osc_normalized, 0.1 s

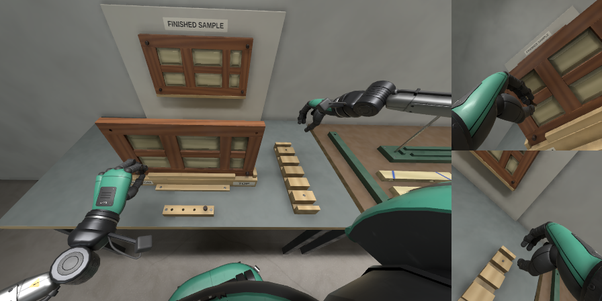R 465 -460 992, 18 -2 -98, 97 -14 18, 24, tips 15 27 125, 24 66 126, 6 66 126, -10 40 66, -21 39 59. L 436 117 958, 77 -24 -59, -57 18 -80, 7, tips 15 -34 124, 24 -57 126, 6 -57 125, -10 -42 58, -22 -41 52. Base. Head -18 41. Camera 122 -26 1324, 65 -23 -72, -31 -95 3

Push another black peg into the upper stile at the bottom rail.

[0.000, 0.000, 0.000, 0.000, 0.000, 0.000, 0.49, 0.000, 0.000, 0.000, 0.000, 0.000, 0.000, 0.000, 0.000, 0.000, 0.000, 0.000, 0.000, 0.000, 0.000, 0.000, 0.032, 0.055, 0.052, -0.037, -0.099, -0.007, 1.00, 0.000, 0.000, 0.000, 0.000, 0.000, 0.000, 0.000, 0.000, 0.000, 0.000, 0.000, 0.000, 0.000, 0.000, 0.000, 0.000, 0.000, 0.000, 0.000, 0.000]
